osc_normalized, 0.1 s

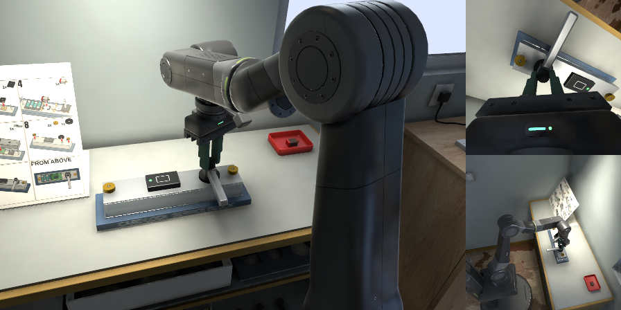R 562 72 117, 0 0 -100, -49 87 0, 24. Base. Camera -51 255 587, 76 -29 -58, -31 -95 7

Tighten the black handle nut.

[0.000, 0.000, 0.000, 0.000, 0.000, 0.000, 0.36, 0.000, 0.000, 0.000]
